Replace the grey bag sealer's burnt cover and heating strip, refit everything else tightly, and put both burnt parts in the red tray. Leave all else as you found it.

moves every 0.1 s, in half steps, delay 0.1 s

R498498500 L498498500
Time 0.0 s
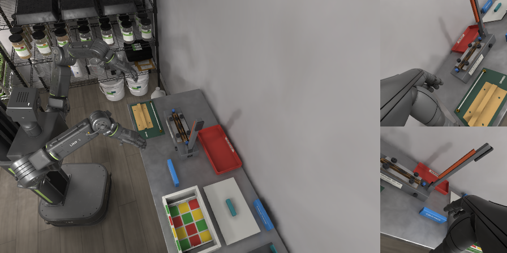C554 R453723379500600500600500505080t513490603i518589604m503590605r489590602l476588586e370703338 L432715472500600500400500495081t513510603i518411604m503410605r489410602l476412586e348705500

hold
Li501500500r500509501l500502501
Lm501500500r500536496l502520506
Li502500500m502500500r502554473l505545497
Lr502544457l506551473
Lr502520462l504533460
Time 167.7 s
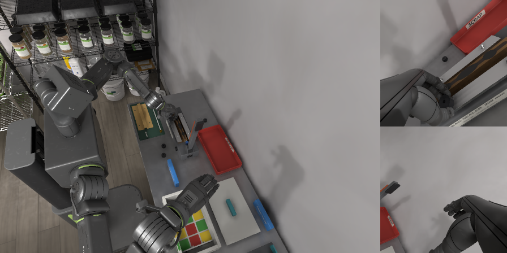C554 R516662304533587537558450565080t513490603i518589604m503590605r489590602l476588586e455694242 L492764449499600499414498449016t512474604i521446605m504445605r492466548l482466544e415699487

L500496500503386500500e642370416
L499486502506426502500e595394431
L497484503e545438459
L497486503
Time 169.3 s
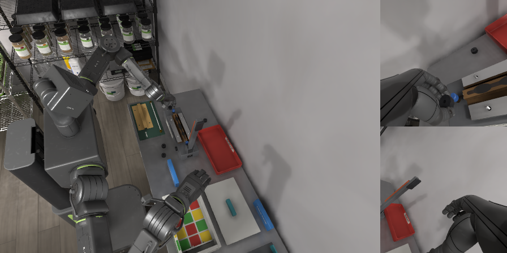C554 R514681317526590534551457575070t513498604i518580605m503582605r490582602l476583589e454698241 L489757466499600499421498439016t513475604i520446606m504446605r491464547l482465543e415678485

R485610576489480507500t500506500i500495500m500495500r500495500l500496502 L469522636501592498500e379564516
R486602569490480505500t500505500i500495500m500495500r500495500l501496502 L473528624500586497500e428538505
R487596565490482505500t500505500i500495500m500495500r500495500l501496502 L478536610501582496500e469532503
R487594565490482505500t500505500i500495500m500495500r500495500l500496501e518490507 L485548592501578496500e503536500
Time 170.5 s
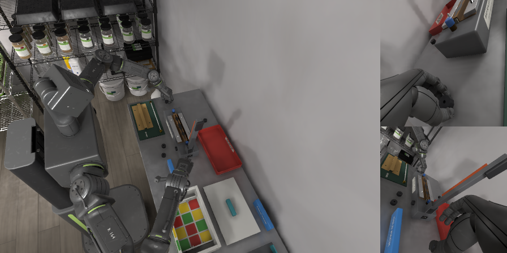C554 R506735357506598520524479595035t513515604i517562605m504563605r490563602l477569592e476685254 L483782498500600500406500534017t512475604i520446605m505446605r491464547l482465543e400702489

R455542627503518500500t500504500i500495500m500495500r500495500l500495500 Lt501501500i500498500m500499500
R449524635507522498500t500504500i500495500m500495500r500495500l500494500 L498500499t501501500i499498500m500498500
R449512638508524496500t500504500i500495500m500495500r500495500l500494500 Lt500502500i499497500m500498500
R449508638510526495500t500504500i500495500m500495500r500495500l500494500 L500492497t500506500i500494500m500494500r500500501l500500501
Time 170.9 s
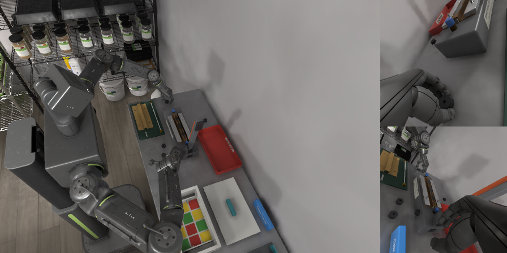C554 R499743378507598518532480593024t513519604i517556605m504557605r490557602l477564592e494684273 L483782498500600500406500534021t512477604i520444605m505443605r491464547l482465543e399702490

R453508639511528496500t500504500i500495500m500495500r500495500l500495500e562550668 L498466499t500507500i500494500m500494500r500501504l500501504
R456510638511526496500t500504500i500495500m500495500r500495500l500495500e544550674 L498446499m500497500r500501503
R465518638514526493500t500504500i500496500m500495500r500495500l500495500e527554669 L497452497t500502500i500499500m501500500r500501505l500501502
R476526637519524490500t500504500m500496500l500495500e506566663 Li500501500r500501504l501501503
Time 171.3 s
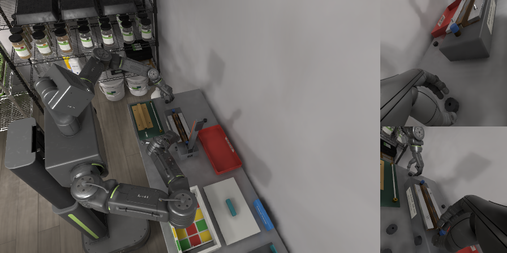C554 R491746401512597521545476586014t513524605i517550606m504551605r490551602l477558592e505692300 L483777498500600500406500534033t512483604i520438605m505438605r491465551l482466546e398700490

R491536634527522484500t500505500l500495500e491578644 L498490496t500499500r500501504
R502544630534522479500t500505500l500495500e478590625 Lr500500502l501501502
R512550623536520476500t500504499i500497499m500498499l500496500 Lr500500501l500500502
R516548611533518476500t500501500i500499500m500499500l500499500
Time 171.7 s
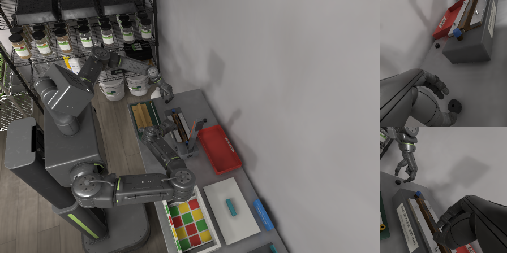C554 R490752424523592532552461576006t513529605i517548605m504548605r490548602l477552592e505704325 L483775498500600500406500534031t512483604i520439605m506439605r492466555l482468549e397699490

R516540590528516479500t499501500l500499500
R513530566521512484500i500501500m500501500
R507516538
hold
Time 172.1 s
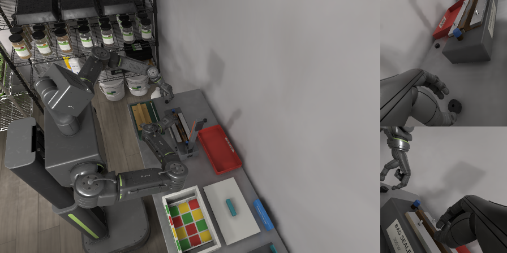C554 R492759439535583542553445565004t512531604i517547605m504547605r490548602l477550592e499717338 L483775498500600500406500534031t512483604i520439605m506439605r492466555l482467550e397699490

R503498503504502498500
hold
hold
hold
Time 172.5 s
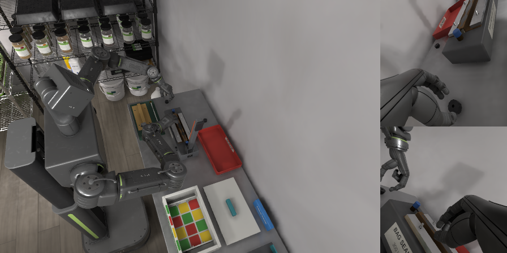C554 R493760441537582544552443563004t512531604i517547605m504548605r490548602l477550592e498719340 L483775498500600500406500534031t512483604i520439605m506439605r492466555l482467550e397699490

hold
Re502492504
R501496496 L500496494
hold
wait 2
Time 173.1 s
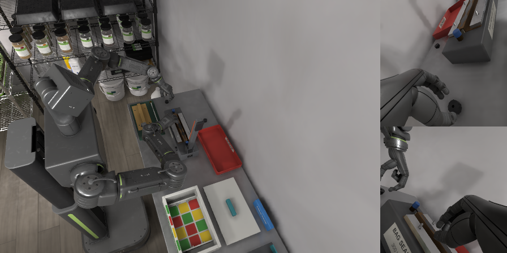C554 R493759441537582544553443563004t512531604i517547605m504548605r490548602l477550592e498718340 L483775498500600500406500534031t512483604i520439605m506439605r492466555l482467550e397699490

hold
L500498497t500501500i500498500m500501499
Lt500508501i498490501m499511493
Lt500518501i496480501m499521479
Lt500524499i495477499m499520468
Lt501520498i495483497m501512467
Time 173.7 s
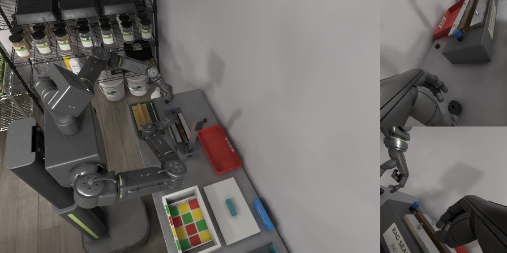C554 R493759441537582544553443563004t512531604i517547605m504548605r490548602l477550592e498718340 L483775498500600500406500534038t512490606i518428607m504451597r492466555l482467550e397699490

hold
hold
Lm501501497
Rt500501500r500499500l500499500 Li500501500
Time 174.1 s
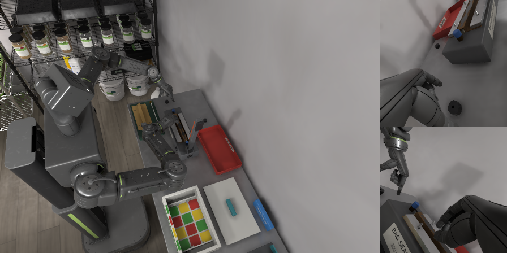C554 R493759441537582544553443563004t512531604i517547605m504548605r490548602l477550592e498718340 L483775498500600500406500534060t513510603i513411604m505463564r492466555l482467550e397699490

R498504499t500505500i500496500m500496500r500495500l500495500 L501486493t499494501i499506501m500500499
R498510499 L503472487500496500500t499489501i499511501
R500518500t500505500i500495500m500495500r500495500l500495500 L506464474500492500500t500487501i500514501
R500520500t501507498i500497499m500499500 L510466464500488500500t500488500i500513500
R500522500t503522490i499488495m500495497 L513472456500486500500t500489500i500512500
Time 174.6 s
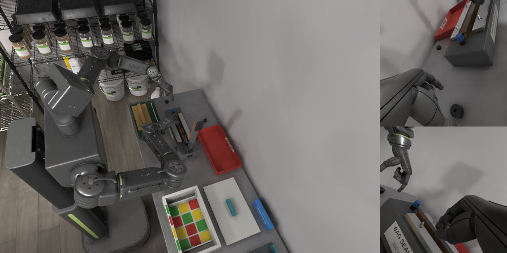C554 R494761441537582544553443563000t512535605i518544606m504544605r490543602l476545592e498719340 L483772496500600500405500532045t512500605i513422605m505463563r492466555l482467550e396697490

R500520500t503523489i499487494m500494497 L516478453500486500500t500489500i500512500e507482501
R500520500t502512495i499492497m500497499 L516480450500486500500t500489500i500512500e509482502
R500520500t501501500i499497499m500499500 L516480450500486500500t500491500i500505500e510482498
R501520498t501499500i498498500 L514480452500486500500t500492500i500505500e513486498
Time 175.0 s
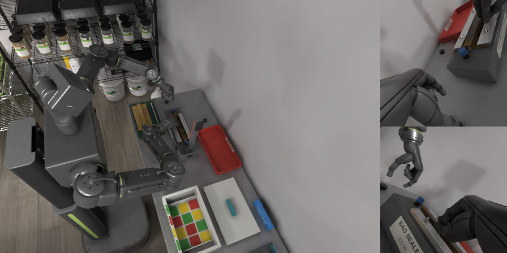C554 R494765441537582544553443563000t512541603i519543605m503543605r490542602l476544592e497721341 L486768489500600500403500524024t513487605i513438605m505463563r492466555l482467550e396694490

R503522500t501501499i500496499 L514478452500486500500t500498499i500506499e514484499
R502522501t503517490i499485493m501493496 L517480452500486500500i500501500
R503520503t503515492i499485493m501493497r500496500l501496500 L519482453500486500500t500498500i500502500
Rt502509496i497492496m501494498 L520482454500486500500t501489498i501509498m500500498r500500499l500500499
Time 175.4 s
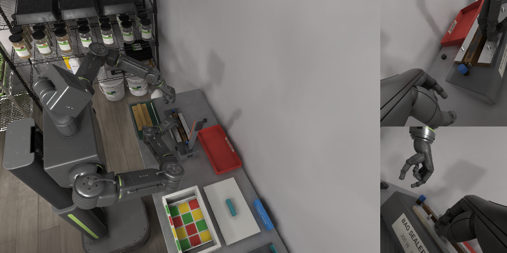C554 R494766441538581544552442562000t512543601i521543606m503545605r490542602l476544592e496722341 L488764481500600500401500516015t513481604i513443605m505463563r492466555l482467550e398692490

Rt500496502i494497499m500497500 L518482455500486500500t500499500i500501500m501500500r500500501l501500500
R501520498t499492504i494498499m500498500r500498499l500499500 L516480453498488499500t500501500
Rt500493504i497497499 L516480453500486500500i499495501m500500501r500500501l500500501
Ri498496499 L519482453500486500500
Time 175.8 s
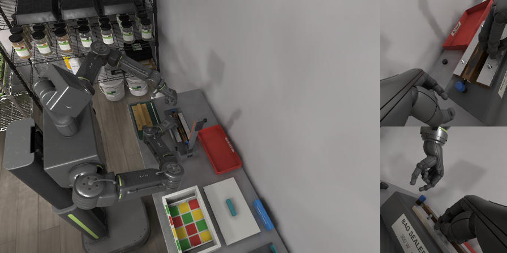C554 R494766442538581545552441562000t512549598i519543605m503544604r489539603l477540592e496723341 L491761473500600501400500508010t513477604i513445605m506463562r492466556l482467550e400690490

L518482455500486500500
L514486465
Rt501491503i500498499m501498500
Rt500491503m501498501
